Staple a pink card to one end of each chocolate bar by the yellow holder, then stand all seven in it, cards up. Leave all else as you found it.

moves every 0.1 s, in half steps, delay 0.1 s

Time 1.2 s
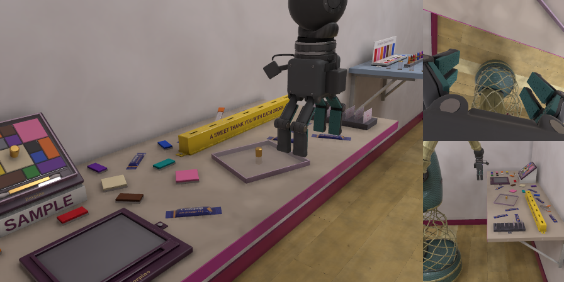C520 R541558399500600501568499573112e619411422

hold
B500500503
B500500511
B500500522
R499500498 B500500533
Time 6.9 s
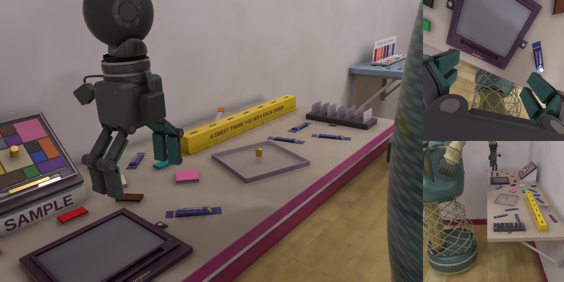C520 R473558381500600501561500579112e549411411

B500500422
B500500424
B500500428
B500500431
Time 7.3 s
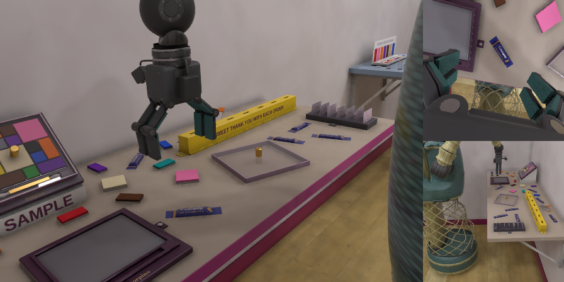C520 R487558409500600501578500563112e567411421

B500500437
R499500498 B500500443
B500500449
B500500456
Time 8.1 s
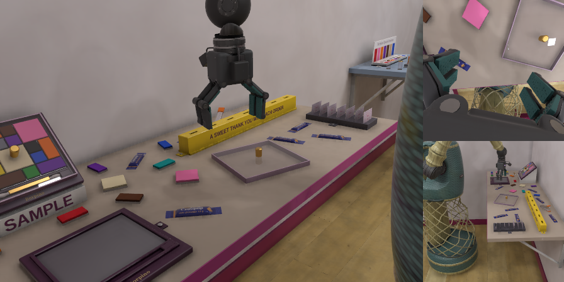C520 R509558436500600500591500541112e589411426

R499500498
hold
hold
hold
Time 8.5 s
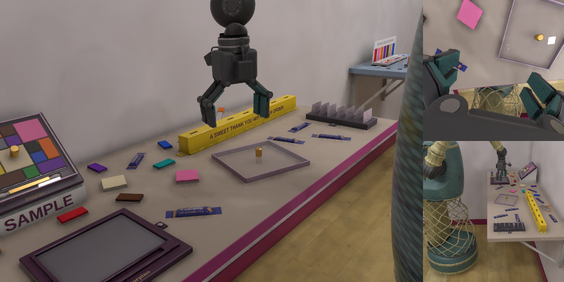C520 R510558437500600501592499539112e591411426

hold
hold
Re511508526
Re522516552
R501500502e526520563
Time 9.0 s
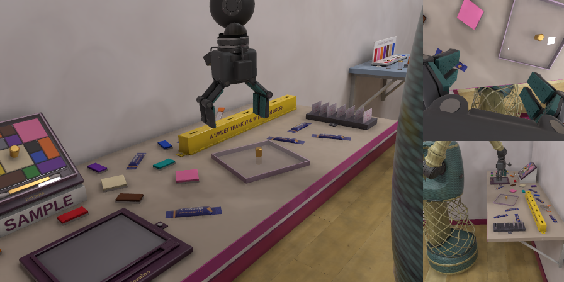C520 R510558437500600501592499539112e593413431

R501500502e525524566
Re525528567
R500500500e527532567
R501500502e527536567
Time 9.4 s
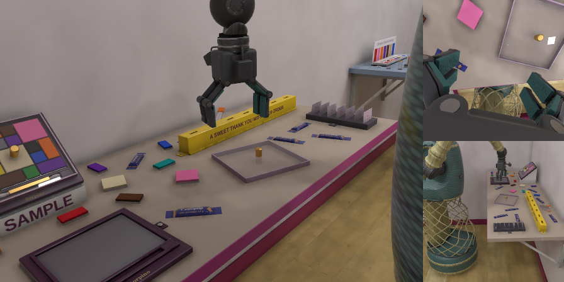C520 R510558437501600500592499539112e597417442

R501500502e526540569
Re526544569
Re524550570
R501500502e523554568
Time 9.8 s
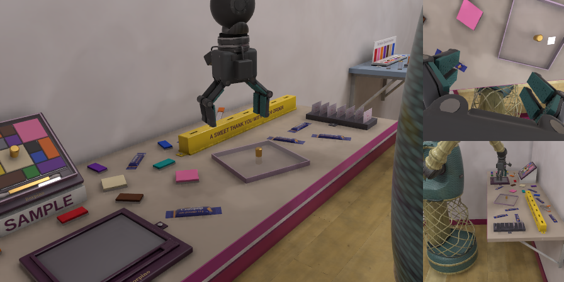C520 R510558437501600500592499540112e603425456

Re523558566
R500500500500502500500e523564566
R500502500e520568565
Re517572562
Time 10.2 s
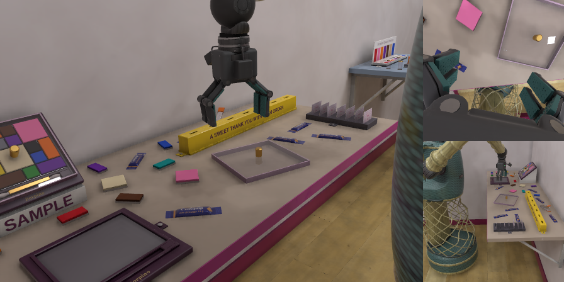C520 R510558437501600500592499539112e608438471

Re516576560
R500500500e515580556
R501500502e514582552
Re511586549
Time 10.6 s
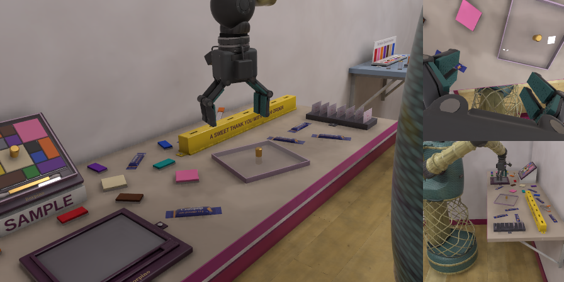C520 R510558437501600500592499539112e612454484

R501502502e507578540
Re503544520
hold
hold
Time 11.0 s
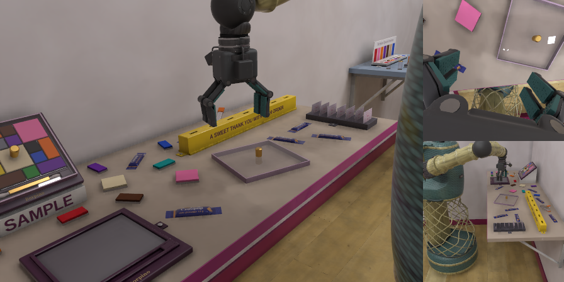C520 R510558437501600500592500539112e614469492

hold
hold
R498498518502488499500
R496496537502476499500e517518513
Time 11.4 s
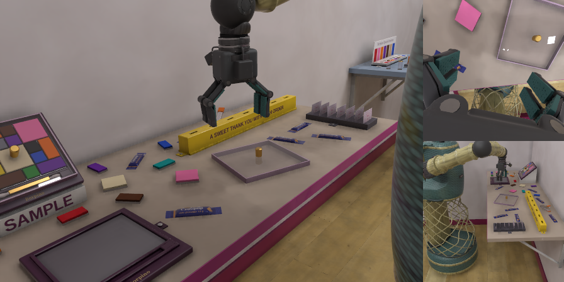C520 R510558438501600500592499540112e614469492

R495496559500462500500e525530519
R494498576500450500500e530532519
R493498583500444500500e527532518
R493498583500444500500e525532517
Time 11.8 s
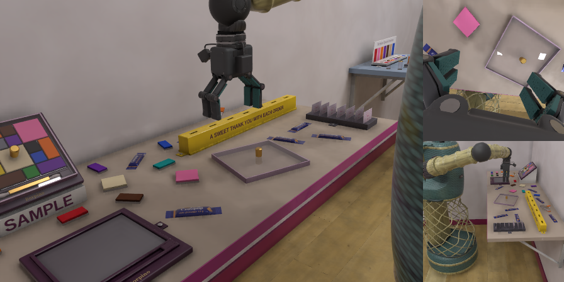C520 R509557451500600500574499567112e618474495

R493502583502444499500e522532516
R493504585502444499460e520532514
R493506583502444499460e515530512
R492508581502444499460e512530511
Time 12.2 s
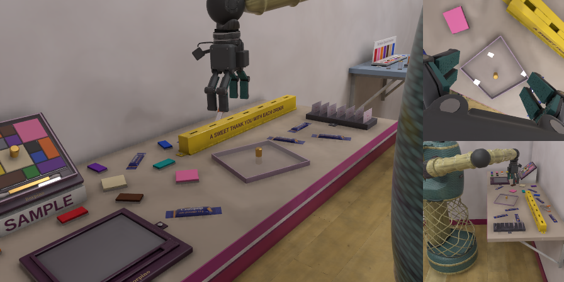C520 R507558472501600500535499594101e624483499

R492512581501446502460e510530509
R492512577501448502462e507526508
R495510561502458499500e502520506
R497508546502468499500e501516504
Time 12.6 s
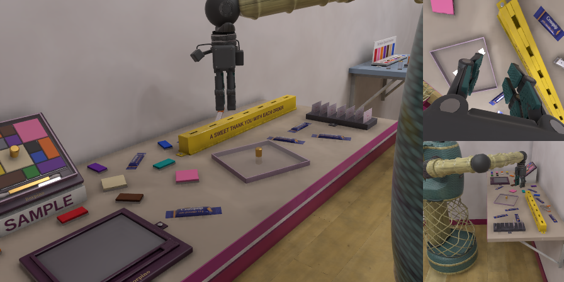C520 R506560487500600500502500600039e626488501

R495508540502472499500e503514503
R494506544501470502500e501516504
R494512557500460500500e499520504
R494518574502450499500e493526504
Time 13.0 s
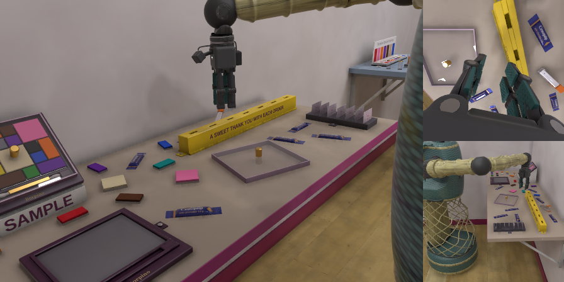C520 R505562496500600500478500598038e626491502

R492522581502446499500e493530504
R493522583500444500500e491530503
R493526583500442500500e488530502
R493528583503442501500e488530502
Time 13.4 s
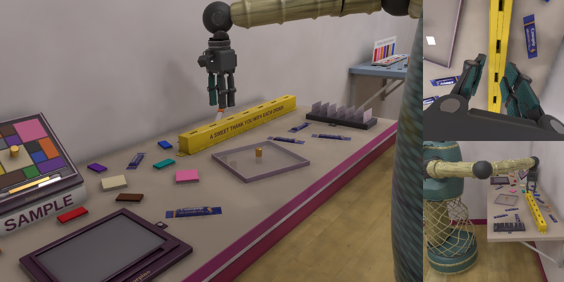C520 R503567516500600500437500577038e623499503

R492530581503444501500e484532501
R493532583502444499500e478532499
R492534581502446499500e472530497
R492534577500448500500e471526495
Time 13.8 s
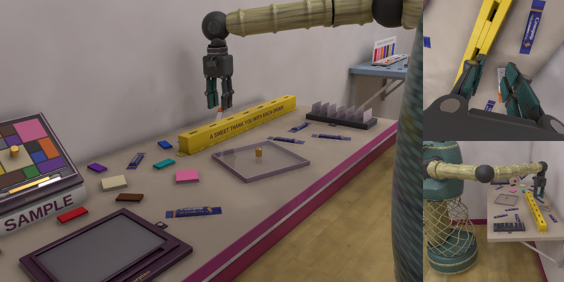C520 R502573532500600500413500549038e620505503

R495526559501460502500e478522497
R497518541503472501500e482514498
R498508520503486501500e491506499
Re498500501
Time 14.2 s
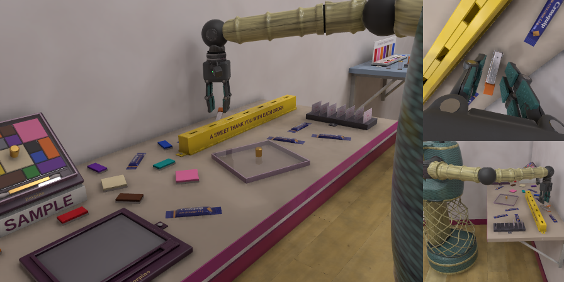C520 R501578544500600500403500524038e614510502

R500498500
R500500500502500499500
R500504500
R498516501
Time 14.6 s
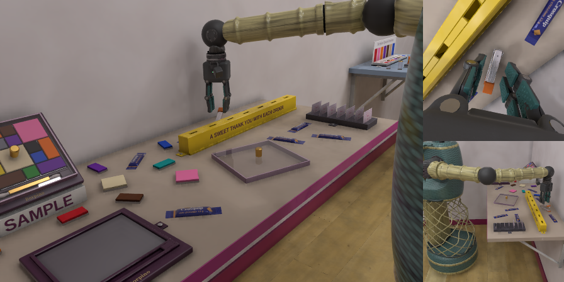C520 R500579544500600501403500523038e614510502

R496532501
R496544501e492530501
R496546501
R498540501
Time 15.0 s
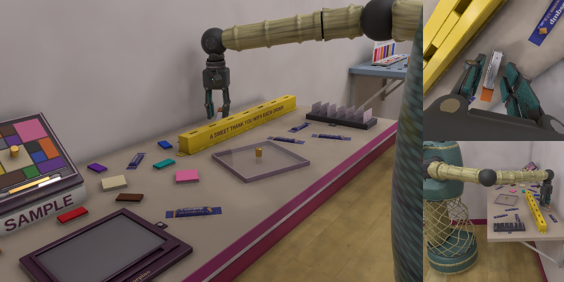C520 R500586544500600500403500524038e613513502

R498530501500502500500
R499516498
R499506498500500500478
hold
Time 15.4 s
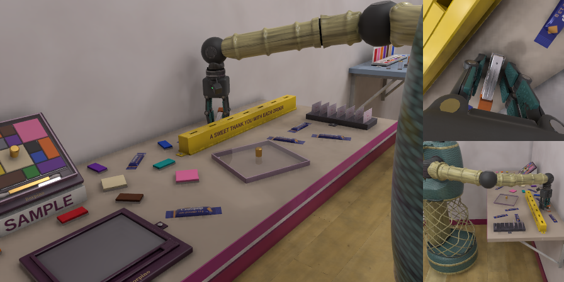C520 R500591545500600500403500524038e612517502

hold
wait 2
R500500500500500500495
R500494500
R500474500
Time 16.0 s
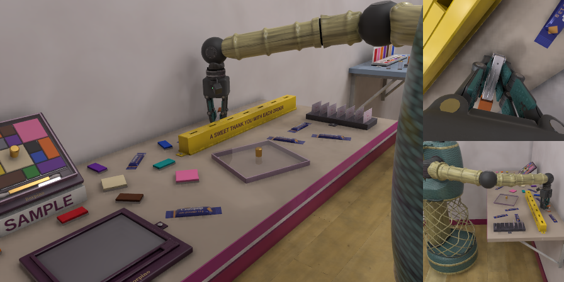C520 R500591545500600500403500524020e612516502

R499448498e504478501
R502432487500502500500e507468502
R502432470500506500500e518464502
R503448434500514500500e529466505
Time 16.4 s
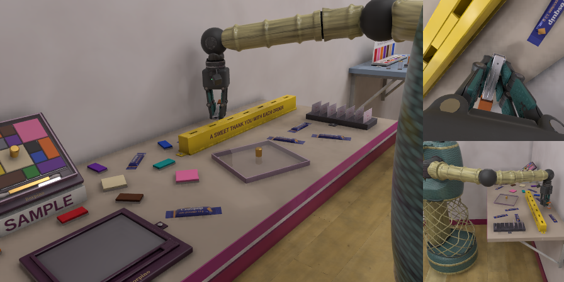C520 R500580543500600501403500525020e614510502

R503468398500520500500e532472506
R505486378499524498500e531480504
R506494375497526499500e522484503
R506496375497526499500e515482501
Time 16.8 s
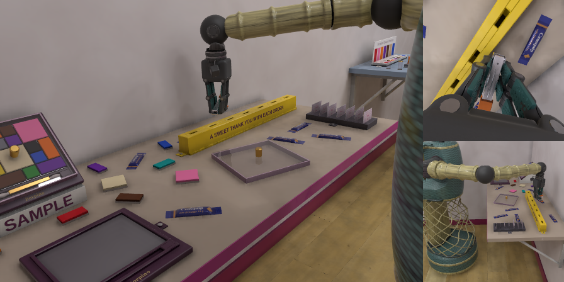C520 R501574521500600502408499540020e621504503

R505498373498526501500e506484500
R505500372498526501500e504484499
R505502373497526499500e495488498
R503502374497526499500e488486496
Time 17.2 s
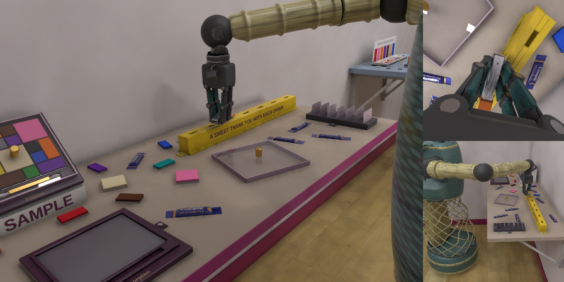C520 R502574497500600501416499555020e623501503

R503502372498526501500e484488495
R505502372498526501500e477488493
R504502370497526499500e465490491
R503504372497526499500e458492489
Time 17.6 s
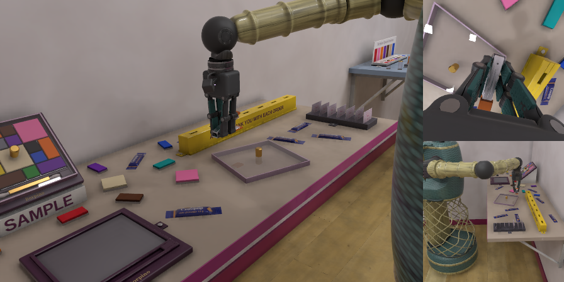C520 R503574470500600501429499570020e619498502

R503506372498526501500e453492487
R505510373500526500500e448490484
R504516376500526500500e440492480
R503526379498526501500e438506481
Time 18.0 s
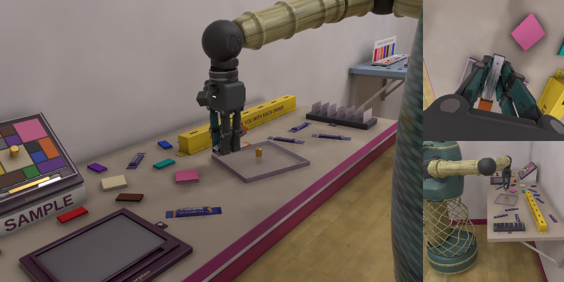C520 R505576443500600501444499583020e610496499

R503536391498522501500e441514482
R503542429497514499500e455516486
R502540468e477520495
R501526489498502501500e491518499
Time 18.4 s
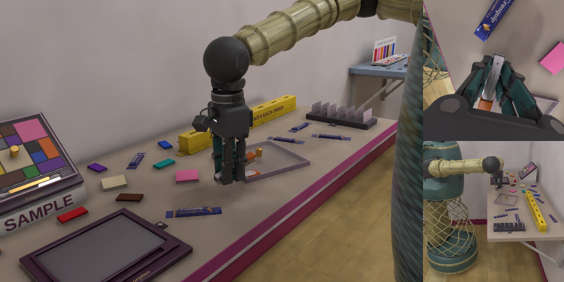C520 R506583421500600501457499590020e597497495

hold
R500500500
hold
R500502500
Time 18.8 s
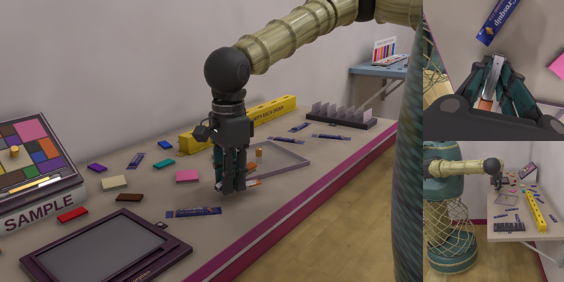C520 R506586420500600500458500591020e596500495

R500510500
R500518500497498499500
R498522501
R499522503497498499500e501522504
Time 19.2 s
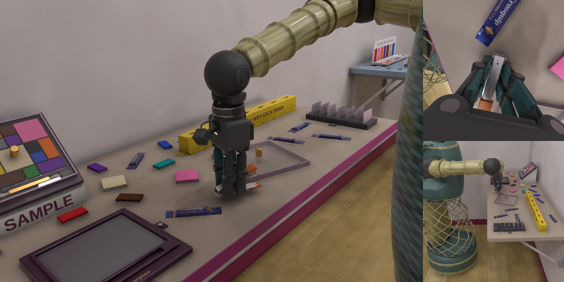C520 R506588420500600499458501591020e596501495

R501514502
R502504499500500500518
R502500499500500500500
R500500500
